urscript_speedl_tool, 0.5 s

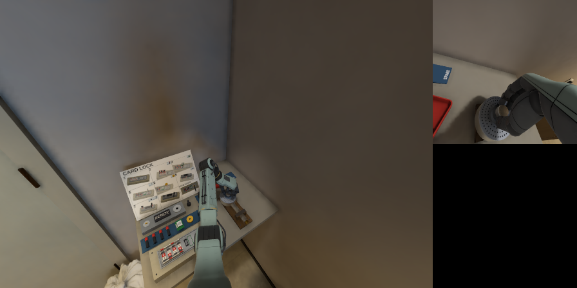R 74 743 592, 0 100 0, 100 0 -6, 24, tips 19 34 148, 31 77 150, 8 76 150, -13 52 68. Base. Camera 1711, 0 54 84, 100 0 0

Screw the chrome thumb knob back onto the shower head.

speedl(in_tool([0.001, 0.001, 0.001, 0.00, 0.00, -0.62]), a=5)
rq_move(190)
set_thumb([-0.002, -0.017, 0.002])
set_index([0.001, 0.013, 0.002])
set_middle([0.000, 0.013, 0.002])
set_ring([0.000, 0.000, 0.000])
set_base([0.000, 0.000, 0.000])
